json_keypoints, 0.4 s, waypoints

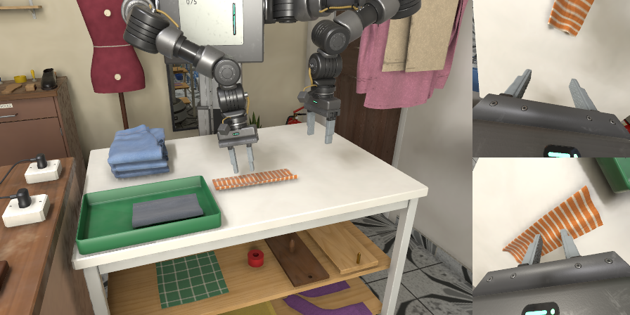R 466 113 864, 19 16 -97, -8 -98 -18, 37. L 385 342 935, 0 0 -100, -88 -47 0, 76. Base. Camera 1400 148 1313, -91 -6 -41, -5 100 -2
{"right": {"points": [443.3, 94.0, 980.4, 468.5, 141.2, 869.3, 464.1, 85.6, 859.2]}, "left": {"points": [385.1, 342.5, 1055.4, 342.9, 319.4, 935.6, 427.2, 364.7, 935.3]}, "base": [0.0, 0.0, 0.000]}

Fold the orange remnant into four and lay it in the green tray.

{"right": {"points": [435.3, 117.6, 973.2, 458.8, 160.3, 859.9, 467.9, 104.5, 855.0]}, "left": {"points": [377.8, 366.9, 1064.9, 334.2, 340.2, 945.0, 421.4, 392.5, 944.8]}}
